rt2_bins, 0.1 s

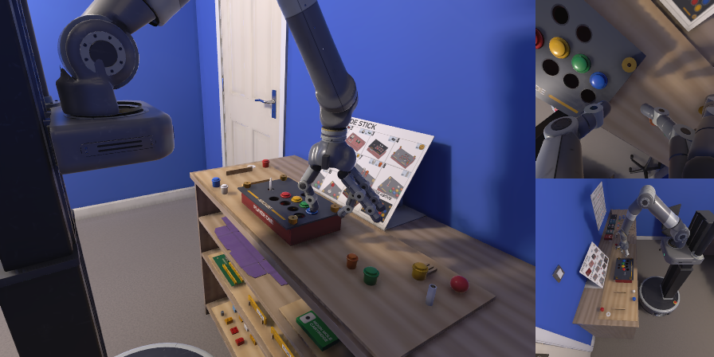R 515 -145 115, 0 0 -100, 54 -84 0, 49, tips 0 -35 176, 30 125 157, 0 37 178, -30 124 157. Base. Camera -5 -688 477, 49 79 -36, 85 -53 1

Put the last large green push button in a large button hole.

0 125 110 128 128 128 126 178 128 128 128 128 128 128 128 127 128 128 128 128 128 128 128
